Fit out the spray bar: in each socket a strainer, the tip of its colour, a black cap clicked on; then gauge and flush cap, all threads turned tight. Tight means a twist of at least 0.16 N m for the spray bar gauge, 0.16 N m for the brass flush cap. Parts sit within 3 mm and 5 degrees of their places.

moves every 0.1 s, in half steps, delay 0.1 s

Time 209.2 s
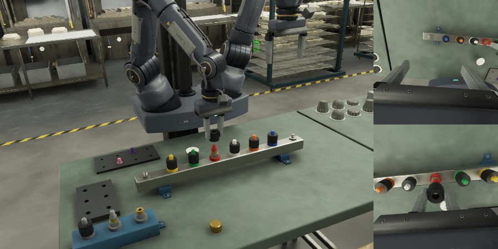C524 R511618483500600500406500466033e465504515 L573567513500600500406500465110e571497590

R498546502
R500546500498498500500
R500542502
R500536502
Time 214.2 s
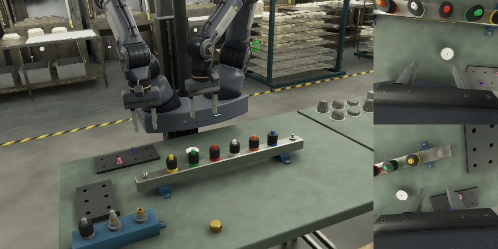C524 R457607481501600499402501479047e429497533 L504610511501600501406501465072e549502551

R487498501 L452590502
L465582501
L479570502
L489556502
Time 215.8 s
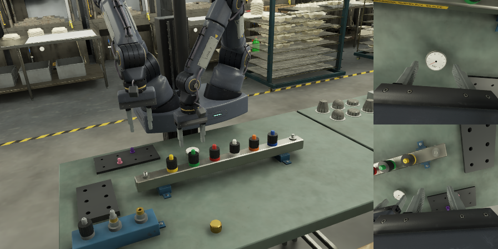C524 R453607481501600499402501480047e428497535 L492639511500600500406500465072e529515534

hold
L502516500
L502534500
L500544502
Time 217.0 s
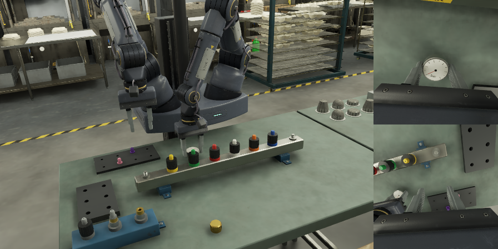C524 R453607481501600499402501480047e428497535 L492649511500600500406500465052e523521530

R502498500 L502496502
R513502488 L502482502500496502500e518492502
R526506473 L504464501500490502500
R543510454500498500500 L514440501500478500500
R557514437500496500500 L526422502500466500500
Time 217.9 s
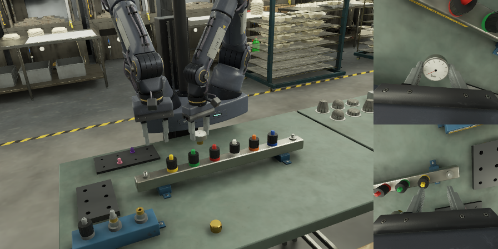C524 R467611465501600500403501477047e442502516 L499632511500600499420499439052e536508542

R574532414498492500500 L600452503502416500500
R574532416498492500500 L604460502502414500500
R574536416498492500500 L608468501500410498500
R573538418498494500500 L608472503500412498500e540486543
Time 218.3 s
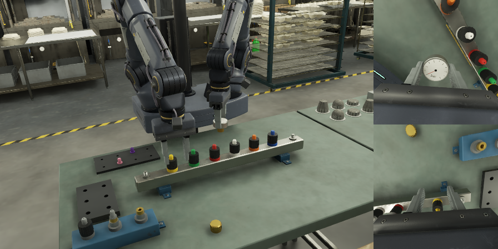C524 R483618445500600500404500472047e455513500 L521620511499600500472500404052e547500554

R569544421498494500500 L608478503500412500500
R566550422498494500500 L608484503500412500500
R558554431498494500500 L610488502500414498500
R547552445498496500500 L608492501500418498500
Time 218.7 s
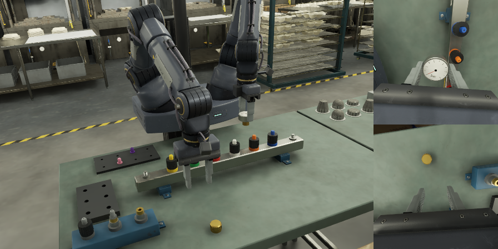C524 R498628428500600500405500468047e467530488 L544615511499600500536500407052e555498562

R533550460498496500500 L612496502500420498500
R522546474 L610500502500426500500
R511536486 L598504501500440500500
R505526495 L585510502500452498500
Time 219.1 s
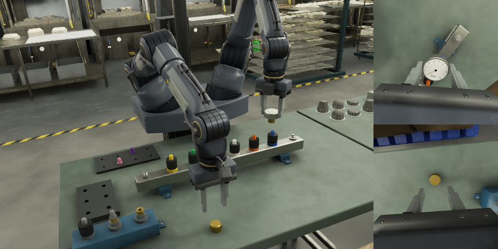C524 R506638419500600500406500465047e473545481 L566615511499600500580501440052e559498564

R500512500 L569514503500464498500
L553514501498474500500
R498498502 L534516501498484500500
L518514502500492498500
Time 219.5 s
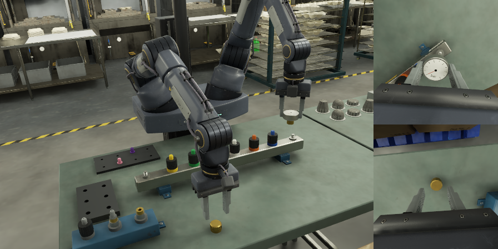C524 R507642418500600500406500465047e474548480 L582617511499600500594501465052e563500560

L506508501500496498500
hold
hold
R500498502
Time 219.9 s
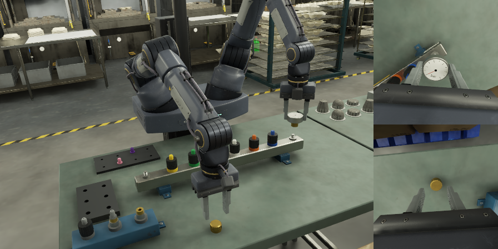C524 R507642418500600499406500465047e474548480 L584620511500600500595500469052e563501558

hold
hold
R498498502 L498498502
L496498501
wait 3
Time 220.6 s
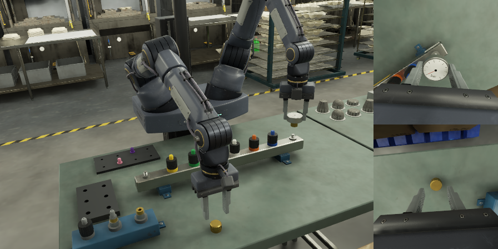C524 R506642418500600500406500465047e474548480 L584619511500600500595500469052e563501558

R497518503
R495536503
R495546503
R500542502
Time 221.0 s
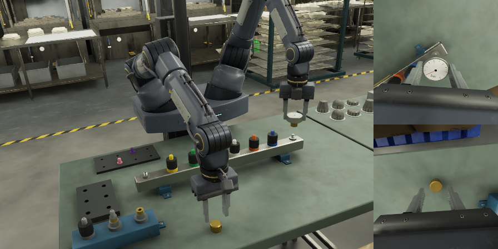C524 R506646418500600500406500465047e474550480 L584619511500600500595500469052e563501558

R499534504
R500522502500500500472
hold
hold
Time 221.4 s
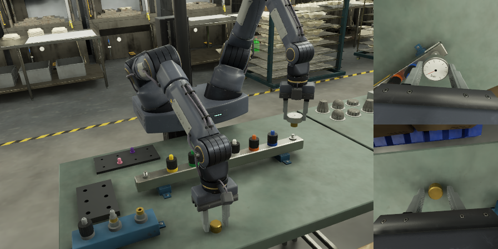C524 R506653418500600500406500465047e475555479 L584619511500600500595500469052e563501558

hold
hold
hold
hold
R498486502500496500500
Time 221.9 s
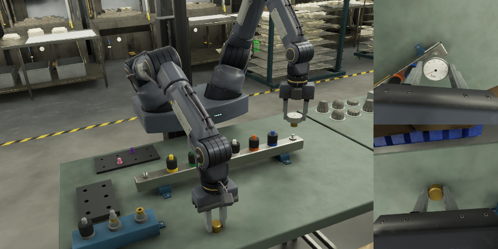C524 R506654418500600500406500465029e475555478 L584619511500600500595500469052e563501558

R497472503500492500500
R490456510500478500500
R480446518500462500500
R467444530500444500500
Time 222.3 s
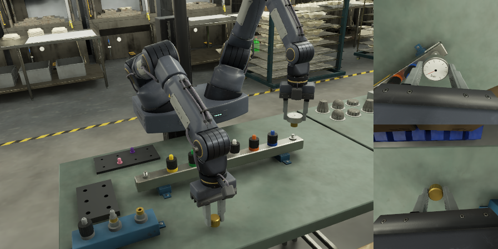C524 R505648419500600500411500455029e474551479 L584620511500600500595500469052e563501558

R457448538500430500500
R449456544502420500500
R445462547502412500500
R444466549500406500500
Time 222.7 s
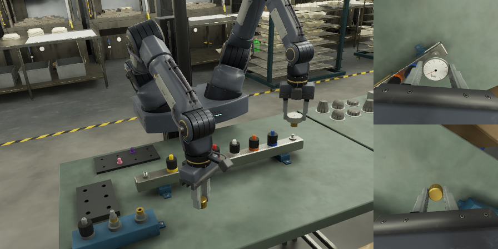C524 R496638427500600500444500417029e464537483 L584619511500600500595500469052e563501558

R444470549500402500500
R442472549500396500500
R442476551502394500500
R441478553502394500500
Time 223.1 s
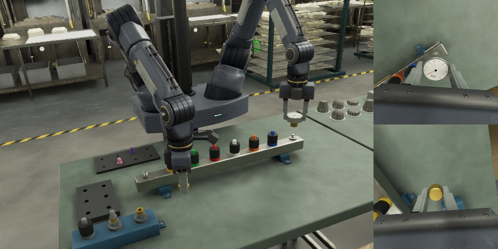C524 R484632436500600499513499401029e450527487 L584619511500600500595500469052e563501558

R442480551500396500500
R442480551500400500500
R439480552500402500500
R441482553502408500500
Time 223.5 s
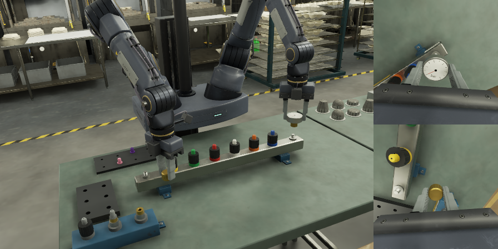C524 R473628447500600500575499434029e436520493 L584619511500600500595500469052e563501558

R442484551502414500500
R447486548500426500500
R454488541500442500500
R464490535500458500500
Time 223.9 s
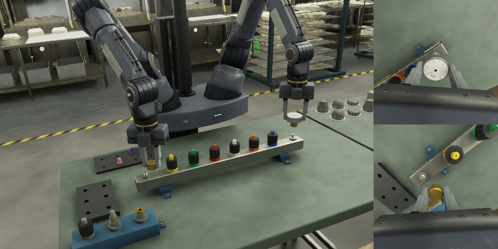C524 R461625457500600500599500485029e424516501 L584619511500600500595500469052e563501558

R469492528500470500500
R477494522500480500500
R484496515502488500500
R492498508
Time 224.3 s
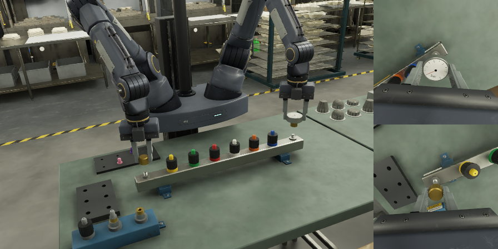C524 R455624462500600500600500506029e419513507 L584619511500600500595500469052e563501558

R497498503500498500500
hold
R502498502
L500502502
L500516502500500502500
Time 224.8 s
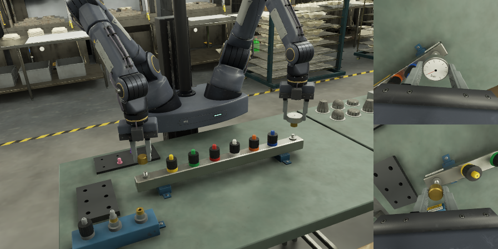C524 R455624462500600500600500507029e419513508 L584619511500600500595500469052e563501558

R500500502 L500532502
R503514503 L500538502
R505530503 L500534500
R505536503 L500526502
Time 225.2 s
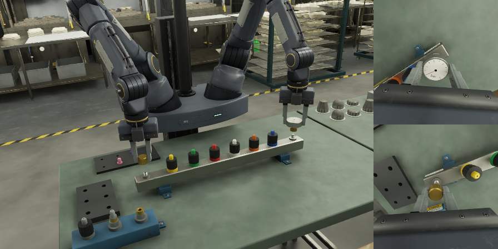C524 R455625462500600500600500507029e419513507 L584624510500600500595500469052e564504554

R502532502 L500520502
R502524502 L500512502
R499520504 L500508502
R500514502 L500504502
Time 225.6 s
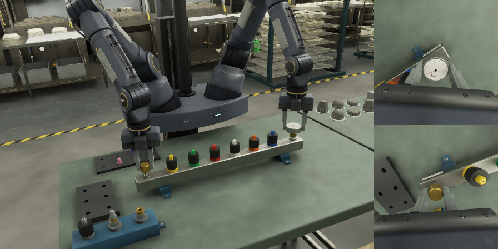C524 R456632462500600500600500507029e420517503 L584630510500600500595500469052e565506550

R502512502
R502506502
hold
hold
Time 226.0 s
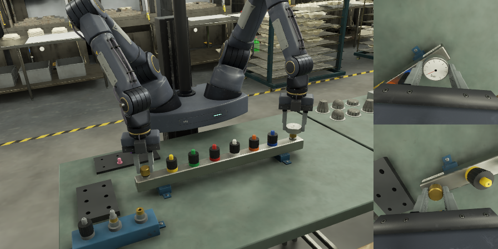C524 R455635462500600500600500507029e420518501 L584630510500600500595500469052e565506550

R503500503500528500500 L500502502500526500500
R504498501500558500500 L499500504500556500500
R504498501500588500500 L501500504500588500500
R504498501498610500500 L501500504500608500500e541506519
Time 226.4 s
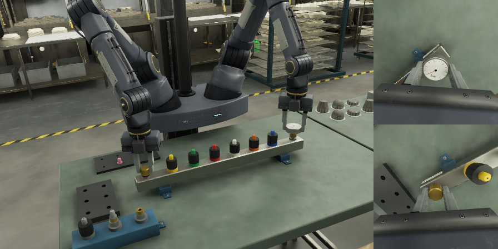C524 R455635462500600500599500488029e421517501 L584630510500600500588500453052e567506551

R502498500498622500500 L499500504500618500500
R502498502500624500500 L499500504498620500500
R502498502500624500500 L499500504498620500500
R502498502500622502500 L499500504498620500500
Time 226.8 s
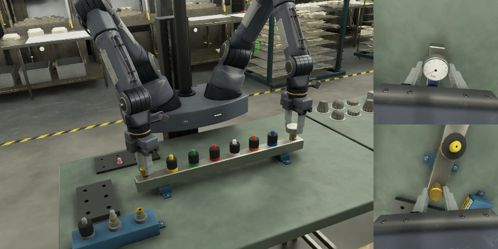C524 R455635462500600500560500420029e427514502 L584630510499600500527500404052e574507555

R502498502500626502500 L499500504498622500500
R502498502500622500500 L499500504498620500500
R502498502498622500500 L501500504498620502500
R502498502498622500500 L501500504498620502500
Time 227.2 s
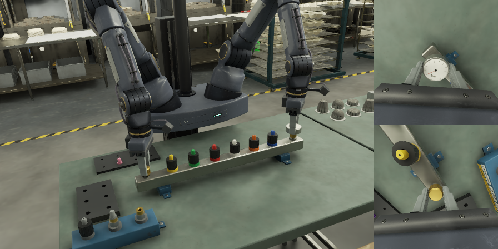C524 R455635462500600500488500401029e434512502 L584630510500600501455500411052e581509558

R503498503500622500500 L501500504498620502500
R503498505500622500500 L501500504498618502500
R503498505500624500500 L501500504498620502500e535516518
R503498505500624500500 L501500504500620502500
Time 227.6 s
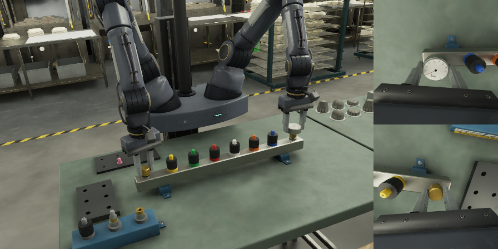C524 R455635462500600500411500454029e441510503 L584630510500600500401500485052e586511561

R503498505500622500500 L501500504500620502500
R503498505500620500500 L501500506500618502500
R503498505500624500500 L501500506500622502500
R505498505500624500500 L501500504500622502500
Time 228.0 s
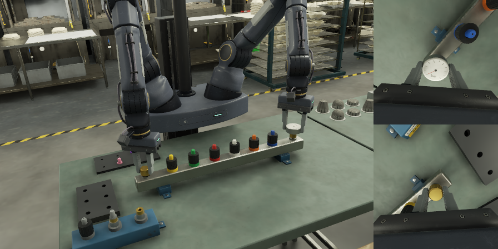C524 R455635462500600500407500537029e450510504 L584630510500600500423500564052e592514563

R505498505500622500500 L501500504500620502500
R505498503500622500500 L501500504500618502500
R505498503500624500500 L501500504500620500500e532524513
R505498503500618500500 L501500504500616500500
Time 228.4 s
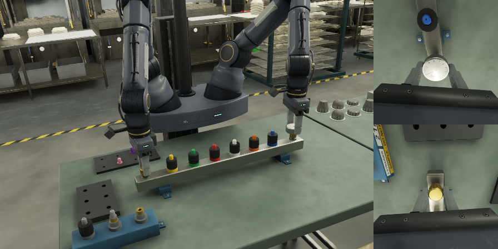C524 R455635462500600500470500595029e460510504 L584630510500600500499500600052e597517566

R505498503500600500500 L501500504500598500500
R505498503500576500500 L501500504500574500500
R506498501500544500500 L501500504500544500500
L501500504500516500500
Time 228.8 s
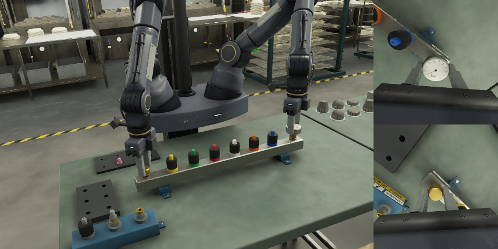C524 R455635462499600500540500592029e469512505 L584630510500600500564500577052e602521568

R506498501500502498500
hold
hold
R500498502500500500500
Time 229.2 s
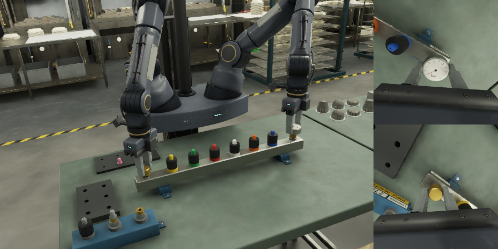C524 R455635462499600500547500588029e470512505 L584630510500600500569500572052e602521568

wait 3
R502498502500498500511 L501500504500498500512
hold
hold
R502498502500500500500
hold
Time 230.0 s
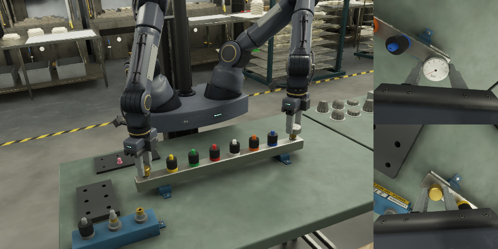C524 R455635462499600500547500588034e470512505 L584630511500600500569500572057e602521568

hold
R498500502500498500500 L498498502500498500500
R500500502500478498500 L498498502500478500500
R504498501500452498500 L500498502500450500500
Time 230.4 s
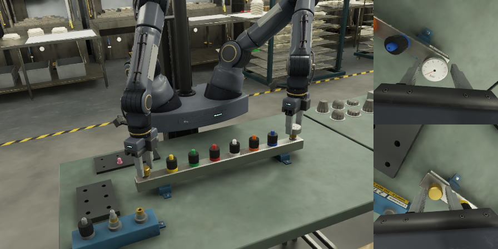C524 R455635462499600500545500589040e470512505 L584630511500600500568500573064e602521568

R502498500500422498500 L500498502500418500500
R500498500500400500500 L500498502500394500500
R498500502500390500500 L498498502500382500500
R500498502500386500500 L498498502500378500500
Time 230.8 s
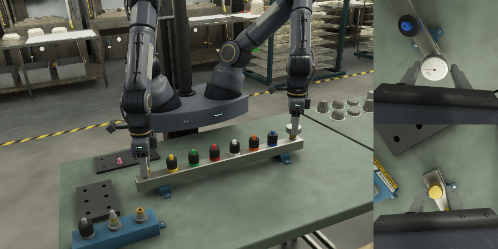C524 R456635462500600500488500599040e464511505 L584630511500600500513500599064e599519567

R500498502500386498500 L498500502500378500500
R500498502500386498500 L500500502502378500500
R498500502500388500500 L500498500502378500500
R498500502500386500500 L500498500500376500500e480488487
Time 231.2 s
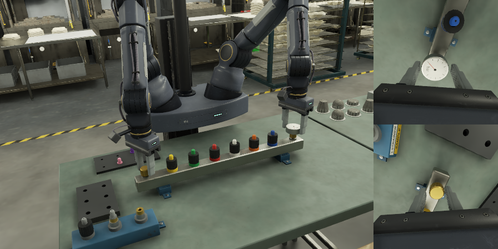C524 R456635462500600500427500568040e454510504 L584631511500600500442500581064e594515564

R500500502500386500500 L498498502500378500500
R500498502500386500500 L498498502500378500500
R499498504500386500500 L500498502500380500500
R498498502500384500500 L500500502500378500500
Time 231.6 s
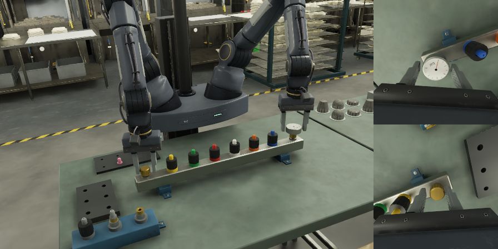C524 R456635462500600500401500483040e446510503 L584630511500600500400500496064e589512562

R498500502500388500500 L500500502502380500500
R500500502500386500500 L500498502500378500500
R500500502502386500500 L500498502500378500500
R500498502502384500500 L497498503500376500500
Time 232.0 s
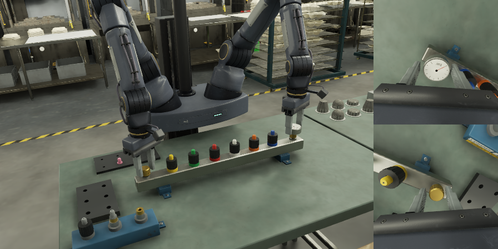C524 R456635462500600500444500417040e438511502 L584630511500600500437500422064e583509558

R500498502500386500500 L500500502500378500500
R500498502500386500500 L500500502500378500500e473496484
R500500502500386500500 L500500502500378500500
R500498502500386498500 L500498502500380500500
